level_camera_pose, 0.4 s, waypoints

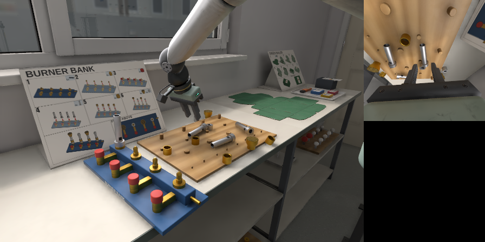R 41 263 747, 31 89 34, -74 0 67, 35. Base. Camera 358, 0 36 93, 100 -1 0
R510566437531589534426500567035 B500500500

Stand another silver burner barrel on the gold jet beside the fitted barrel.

R511583437530589535425500566035
